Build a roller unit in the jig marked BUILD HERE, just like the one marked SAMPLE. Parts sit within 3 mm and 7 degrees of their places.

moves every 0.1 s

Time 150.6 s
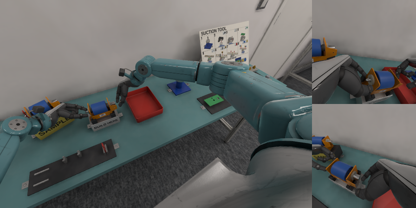C548 R456616361463578449452531582014t515526624i516568626m506543575e552563335 L419619347582550529543480412017t515475625i515430625m506456574e405586241 E467548

R519491505505501503500 L492494487499501505500
R524488503509502505500 L496494481498501509500i500501500
R526487501511504506500i499500500 L502493476497501512500
R526487499513504507500 L509494472496502515500
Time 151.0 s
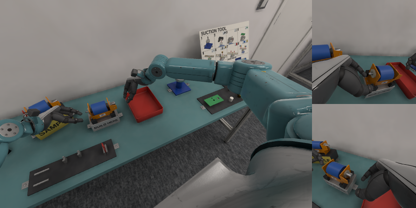C548 R466611363455581463454515588014t515526624i515568626m506543575e565562333 L418616338574562526545484412016t515475625i515431625m506456574e398586233 E467548

R523488498512503507500 L512494471495502517500
R517491498509502505500 L514495472495502518500
R511494499506502503500 L515496472495502518500
R505497500503501502500 L518499475495503518500
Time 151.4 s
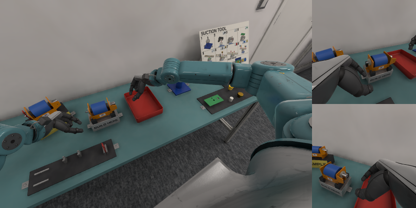C548 R474607361449582474456500590015t515526624i515568626m506543575e578560329 L424615324554582520547490412016t515475625i515431625m506456574e395586222 E467548

R502499500 L522503478495503519500
L526507481495503519500
L528509483495502518500
L527509486495502517500e509503512
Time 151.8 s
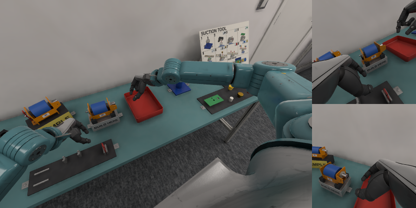C548 R473607362448582475456500590015t515526624i515568626m506543575e577561329 L433619317531594512545497411016t515475625i515431625m506456574e395588225 E467548

L524509488496502515500e509502514
L518507491497501511500
L512505494498501507500
L506502497498501504500
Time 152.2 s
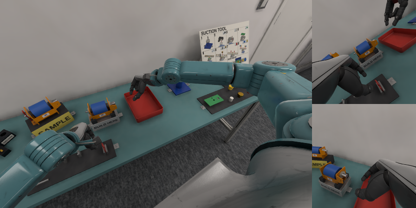C548 R474607361448582474456500590015t515526624i515568626m506543575e579560328 L441621312516598508544500410016t515475625i515431625m506456574e400588227 E467548

hold
hold
hold
L501501501
L503504501
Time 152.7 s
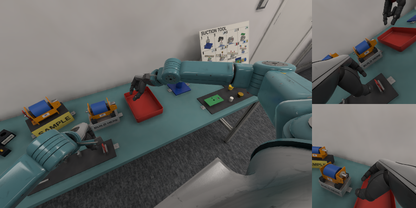C548 R473607362448582475456500590015t515526624i515568626m506543575e577561329 L439622313516598507543500410016t515475625i515431625m506456574e399589230 E467548

L505508502
L506510503
L506512503
L506513502
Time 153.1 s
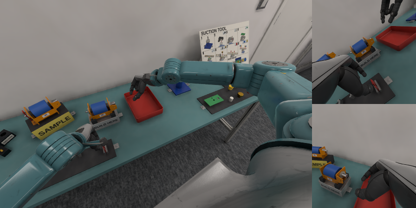C548 R473607362448582475456500590015t515526624i515568626m506543575e577561329 L442626314516598507544500410016t515475625i515431625m506456574e401590231 E467548

L504512501
L502509501
L501506501
L500504501
